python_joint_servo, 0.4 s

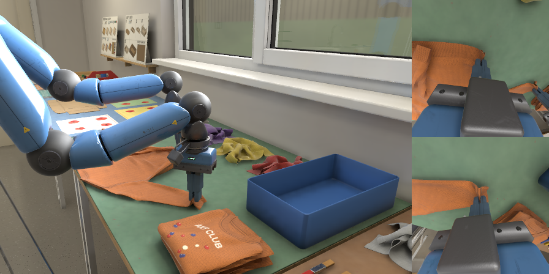R joints 15 17 94 0 -111 -55, 513 -334 812, -1 0 -100, 64 -77 0, 4. L joints -26 40 57 6 -88 26, 622 -76 826, 9 -17 -98, -2 -99 17, 2. Torso joints 633. Base. Camera 140 -965 1209, 51 80 -32, 84 -54 0
right.servo_j([0.266, 0.291, 1.633, -0.003, -1.931, -0.966])
right.gripper.move(0.004)
left.servo_j([-0.454, 0.694, 1.003, 0.111, -1.542, 0.451])
left.gripper.move(0.002)
torso.move(0.633)
base.move(0.000, 0.000, 0.000)

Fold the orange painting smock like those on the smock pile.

right.servo_j([0.266, 0.291, 1.633, -0.004, -1.931, -0.964])
right.gripper.move(0.001)
left.servo_j([-0.369, 0.632, 1.093, 0.279, -1.533, 0.378])
left.gripper.move(0.003)
